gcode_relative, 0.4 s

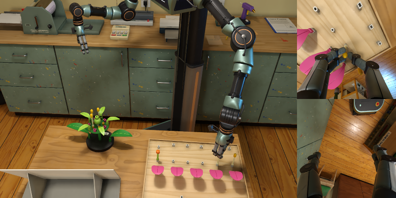R 481 -329 244, 0 0 -100, 0 100 0, 126, tips 0 -75 146, 12 74 147, -12 74 147. L 135 671 94, 0 0 -100, -95 -31 0, 1, tips 0 10 145, 12 -10 147, -12 -8 147. Base. Camera 822 1311 1111, -35 -70 -62, -90 44 0

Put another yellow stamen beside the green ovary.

T2 G91 G1 X4.9 Y-4.1 Z21.5 A0.0 B0.0 C0.6 S0.0
